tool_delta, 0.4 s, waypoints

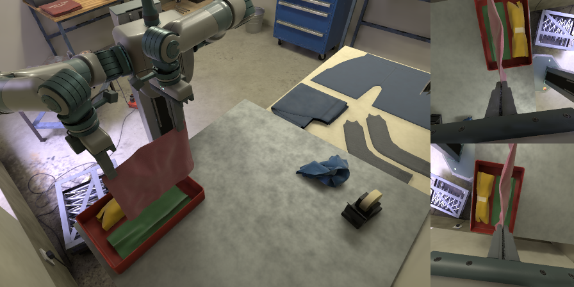R -304 563 431, 0 100 0, 72 0 -70, 3. L -140 562 600, 0 100 1, -71 0 70, 3. Base. Camera 887, -4 73 68, 100 5 0

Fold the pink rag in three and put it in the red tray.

R452481516500500500501 L549519516500500500501 B500500500
